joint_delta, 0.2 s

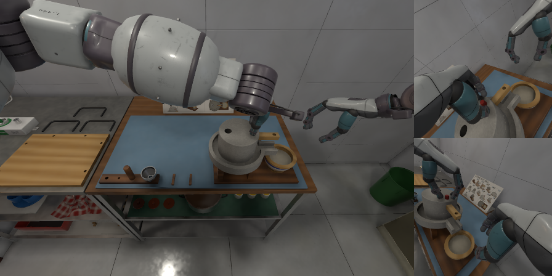R joints 105 85 -88 112 107 -40 -9, 633 -382 224, 0 29 -96, 87 48 14, 44, tips 21 26 153, 29 91 155, 6 90 154. L joints 126 19 -106 118 49 -68 90, 630 -163 251, 12 -4 -99, -92 37 -13, 25, tips 21 -34 152, 31 -80 154, 5 -80 153. Torso joints 474. Base. Head 0 46. Camera 200 0 636, 70 0 -72, 0 -100 0

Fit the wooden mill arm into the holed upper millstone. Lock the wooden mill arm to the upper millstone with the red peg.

Rt500500500i500500500 L506502506501510498495529t501521501i499489501m500489501 B500500500
